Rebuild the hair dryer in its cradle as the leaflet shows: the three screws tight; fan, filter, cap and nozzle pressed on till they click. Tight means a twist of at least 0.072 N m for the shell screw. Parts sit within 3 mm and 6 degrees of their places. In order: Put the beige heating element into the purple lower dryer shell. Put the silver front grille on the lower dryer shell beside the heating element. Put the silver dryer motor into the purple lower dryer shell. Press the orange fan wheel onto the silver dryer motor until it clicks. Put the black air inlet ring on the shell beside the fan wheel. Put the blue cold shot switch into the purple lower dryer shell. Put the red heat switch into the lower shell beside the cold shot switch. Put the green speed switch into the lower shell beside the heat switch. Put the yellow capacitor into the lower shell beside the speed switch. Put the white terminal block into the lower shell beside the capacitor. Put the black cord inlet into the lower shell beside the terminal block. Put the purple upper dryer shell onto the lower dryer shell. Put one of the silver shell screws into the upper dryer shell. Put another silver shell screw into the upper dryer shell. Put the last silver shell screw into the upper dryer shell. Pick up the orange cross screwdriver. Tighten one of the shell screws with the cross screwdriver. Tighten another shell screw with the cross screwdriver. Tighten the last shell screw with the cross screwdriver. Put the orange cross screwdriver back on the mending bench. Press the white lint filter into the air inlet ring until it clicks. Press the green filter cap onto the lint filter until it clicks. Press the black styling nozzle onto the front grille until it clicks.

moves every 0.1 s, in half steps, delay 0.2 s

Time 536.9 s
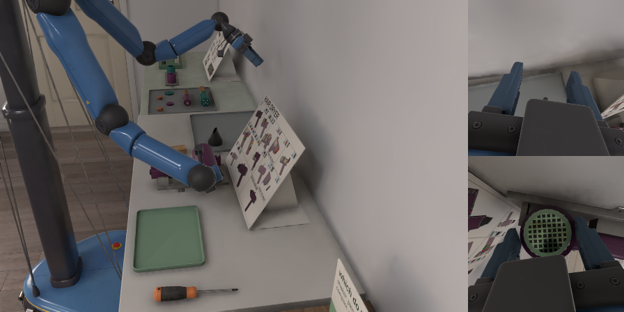C530 R481684546503553585408535481073e413623529 L529623665570565471479480404073e415613666

R500496494 L492508495497496508500
R498488484 L478524483490488519500
R499480475 L464544467486476531500
R497478471 L450560453482466543500
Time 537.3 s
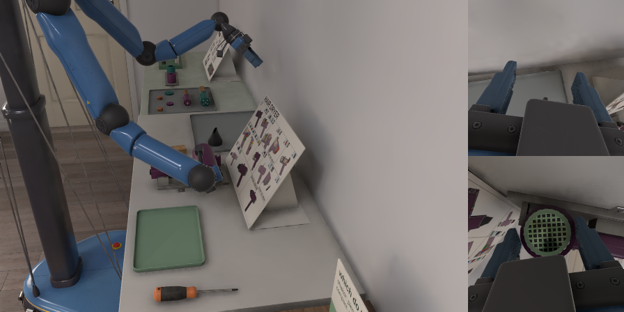C530 R481682545502553585408535481073e413623529 L527625664567569471485475404074e414613665

R497468475 L441568446483456550500
R499452487 L436574445487450550500
R499446498 L436576445493448548500
R499454503500500500500 L437574447499444543500
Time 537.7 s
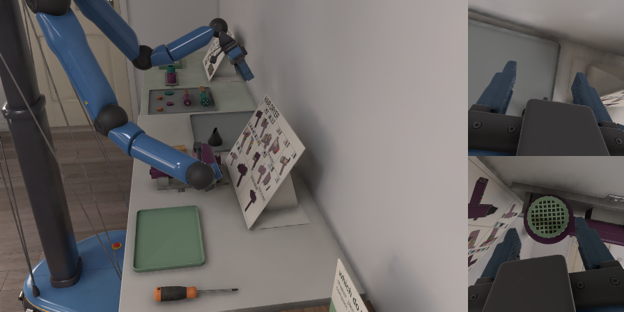C530 R481675540503553585408535481073e412623528 L515640653548586481526465410074e411616658

R499472503 L438572449504442539500
L438572449508440533500
R500498500 L437570447514438527500
L437570447521438520500
